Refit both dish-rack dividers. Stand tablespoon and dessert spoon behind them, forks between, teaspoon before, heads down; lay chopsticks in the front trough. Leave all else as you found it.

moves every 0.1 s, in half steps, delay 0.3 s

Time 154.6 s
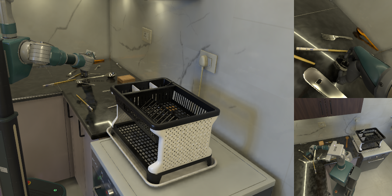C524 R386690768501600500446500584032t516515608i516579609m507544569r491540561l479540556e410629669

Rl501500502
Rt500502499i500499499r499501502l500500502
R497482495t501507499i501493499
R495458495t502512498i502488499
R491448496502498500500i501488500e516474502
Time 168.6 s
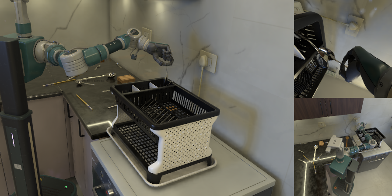C524 R533597561545541420587503550000t518537606i519552607m507545563r490543556l478542551e428589536

R484566504
R484556504
R487544503
R491534504t501505497i500498500
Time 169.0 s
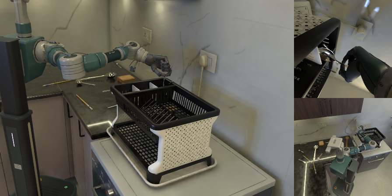C524 R532612562545538419587504550000t518537606i519552607m507545563r490543556l478542551e426594535

Rt500502499i500499500
Rt501499500i500500499
Rt500498500i500501499
R499500504t500498500i500502500
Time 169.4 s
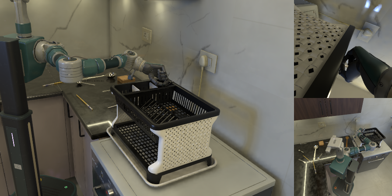C524 R529621562545537419587504550000t518537606i519552608m507545563r490543556l478542551e425597534

Rt500497500i499503500
Rt500494501i499508500m500500502r500499501l500499501
Rt500493501i499512500m500499506r500499502l500498504
Rt500497500i499512500r500498506l500499503
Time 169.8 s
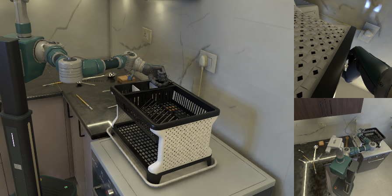C524 R529622562545538419586504550000t518535606i519553607m507545563r490543556l478542551e425597534

Ri499506501m500500506r500499504l501499505
Ri500500501m500500506r500497504l501499504
Rr500498503l501499504
R496492507i500498500r500499503l500500502
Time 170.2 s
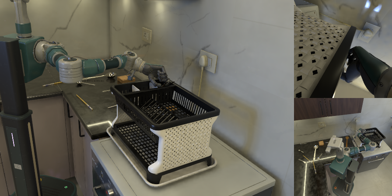C524 R529622562545538419587504550010t518529607i518565607m507544568r490542558l478540554e425597534

R489476518l500500502
R484458533500498500500t499498500i499501500r500500502
R482442547501494502500i500501500r500501502e513488507
R485434560505486505500e516488510
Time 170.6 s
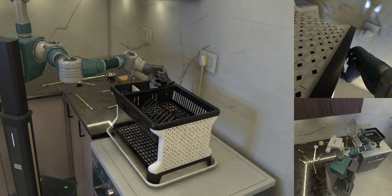C524 R529622562545538419587504550010t518530606i518565608m507544574r490539563l479539558e425596534

R495426579512472509500e518488511
R503424594517460513500e525494515
R505428602520452517500
R502438608520448519500
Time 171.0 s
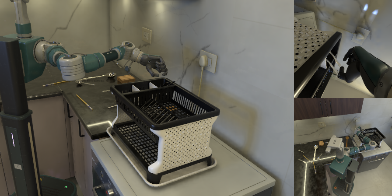C524 R526611571548540422584505554012t517528606i517565608m507544574r490540566l478539560e427594535

R496450606519446523500
R492464605518444525500e549508535
R487480602516444527500e552512540
R482498598511444530500e553512544
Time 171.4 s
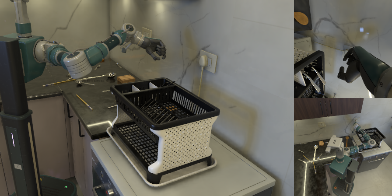C524 R527597593564557448560505580012t517528606i518565608m507544574r490540566l478539560e433591539

R474514595507444531500e554516548
R469528593505446530500
R461544591502446532500
R456558586499446531500
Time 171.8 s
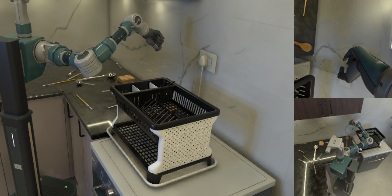C524 R525593616564574482522504597012t517528606i518565608m507544574r490540566l478539560e443593547

R453570581495446530500
R450582576493448529500
R447590571491452527500
R445594563490456522500
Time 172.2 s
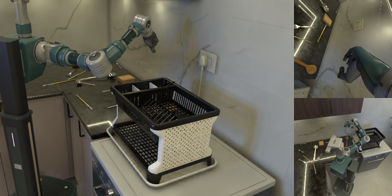C524 R516602636548588506481503598012t517528606i518565608m507544574r490540566l478539560e452596557

R445596556489458520500
R444600552487462519500
R444602550487464517500
R443604546488464516500
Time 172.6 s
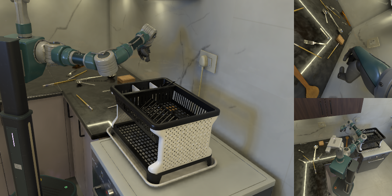C524 R504622652526596514446502584012t517528606i518565608m507544574r490540566l478539560e459597566

R444606542486466513500
R443606539487468511500
R442606535487468509500
R442608533485470509500
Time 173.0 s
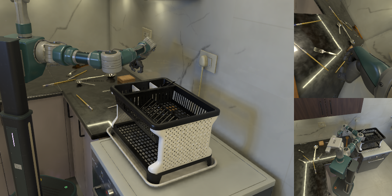C524 R492644662510599509425501566012t517528606i518565608m507544574r490540566l478539560e464598576

R443608531485472509500
R446600528488474507500
R456578520491480504500e509520564
R470552513493486502500
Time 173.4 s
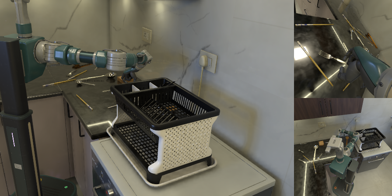C524 R480668670501600500411501546012t517528606i518565608m507544574r490540566l478539560e468602591

R484522506
hold
hold
hold
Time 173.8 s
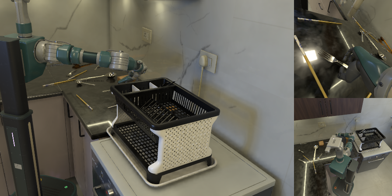C524 R471685674497600491405500532012t517528606i518565608m507544574r490540566l478539560e470606604

hold
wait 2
R497498497
R497498495
hold
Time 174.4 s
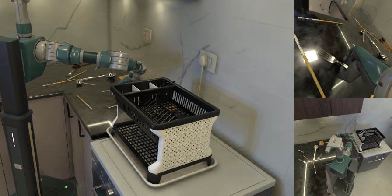C524 R470686674497600491405500531012t517528606i518565608m507544574r490540566l478539560e470606605

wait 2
R496500499
R494504500
R492508500
R492510500500498498500
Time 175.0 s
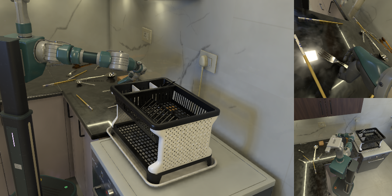C524 R470686674497600491405500531012t517528606i518565608m507544574r490540566l478539560e470606604

R494508499
R496508499
R498510500
R498510500
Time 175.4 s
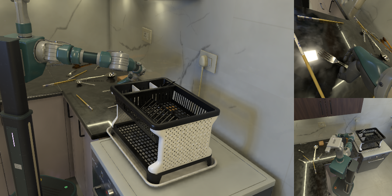C524 R469688674498600491405500530012t517528606i518565608m507544574r490540566l478539560e470607605

R498510500
R497510497
R497510497
R498508500
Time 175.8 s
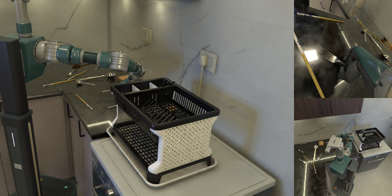C524 R469690674498600491405500530012t517528606i518565608m507544574r490540566l478539560e470607606

R499498498
hold
R498498500
hold
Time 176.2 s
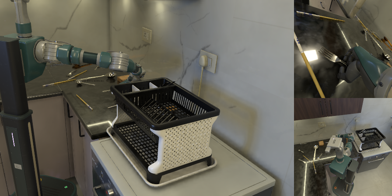C524 R469692674498600491405500530012t517528606i518565607m507544574r490540566l478539560e470608606

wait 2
R496490499502500500500t500504500i500496500
R496484499t500505500i500495500
hold
Ri500495500
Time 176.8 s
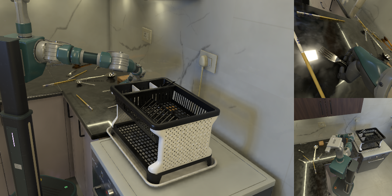C524 R469692674498600491405500530012t517528606i518565608m507544574r490540566l478539560e470608606

R499500498t500502500i500495500
Ri500495500
Rt500503500i500495500
Ri501495500
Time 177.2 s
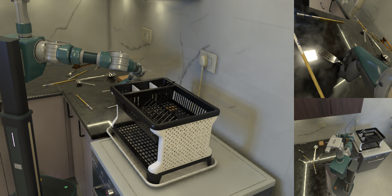C524 R469690674497600492405500530004t517533606i518559608m507544574r490540566l478539560e470607605

Rt500503500i500499500
Rt501500499i501498498
Rt501503498i501496497m500500497r500500497l501500498
hold
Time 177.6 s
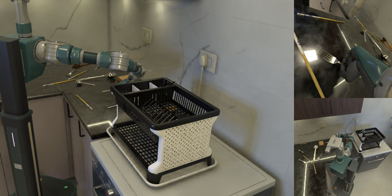C524 R469690674497600492405500530000t517535607i519555609m507544574r490540566l478539560e470607605

Rt500504498i500495498m500500497r500500497l501500497
Ri500496499m500500497r500500497l501500497
Rm500500497r500500497
R498500500m500500497r500500497l500500498
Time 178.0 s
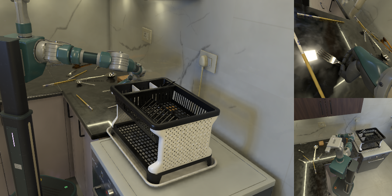C524 R469690674497600492405500530000t518535606i519554607m507544571r490540563l479539558e470607605

R498498500m500500497r500501498l500501498
R498486500
R498468500
R497440497t500505498i501495497m500501498r499501499l500501499
